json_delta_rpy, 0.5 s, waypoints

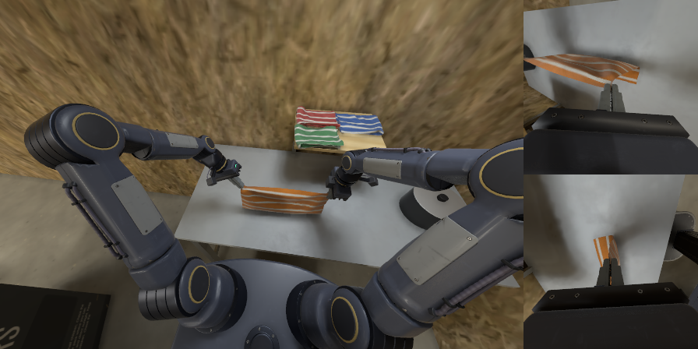R 442 -207 193, 8 5 -100, -100 -1 -8, 2. L 442 156 194, 0 -50 -86, -1 86 -50, 2. Base. Head 8 52. Camera 47 11 791, 61 9 -79, 14 -99 0

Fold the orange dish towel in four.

{"right": {"position": {"x": -48.1, "y": -0.3, "z": -33.6}, "rotation": {"roll": -0.1, "pitch": 1.0, "yaw": -0.3}, "grip": 0.00}, "left": {"position": {"x": -47.4, "y": 0.0, "z": -33.4}, "rotation": {"roll": 0.1, "pitch": 0.1, "yaw": 0.0}, "grip": 0.01}, "base": {"forward": 0.0, "left": 0.1, "turn_left": 0.0}, "head": {"pan": -0.1, "tilt": 0.0}}
